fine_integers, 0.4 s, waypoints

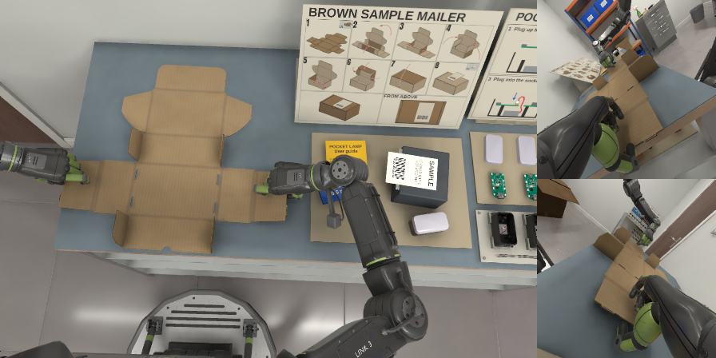R 448 -237 9, 2 23 -97, 5 97 23, 29, tips 16 17 107, 16 78 107, 6 43 74, -10 40 66, -21 39 60. L 467 255 10, -1 -24 -97, 4 97 -24, 30, tips 16 -16 107, 16 -78 108, 6 -43 74, -10 -40 66, -22 -39 60. Base. Camera 164 -228 1014, 31 1 -95, 3 -100 0
44793,-23704,920,754,31091,3669,2912,1563,1654,10702,1602,7807,10726,612,4325,7390,-983,4004,6585,-2129,3937,5975,46682,25512,1001,-670,-31178,3749,2970,1589,-1594,10688,1599,-7786,10780,607,-4343,7395,-970,-3989,6628,-2160,-3915,5954,0,0,0

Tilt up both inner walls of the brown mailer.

44664,-24802,1346,775,31293,1834,3012,1601,1583,10658,1602,7818,10780,613,4326,7399,-989,4002,6587,-2103,3941,5987,46753,26506,1449,-538,-31395,1965,2904,1580,-1591,10675,1581,-7794,10712,608,-4344,7404,-975,-3988,6635,-2146,-3920,5959,-5,-10,0
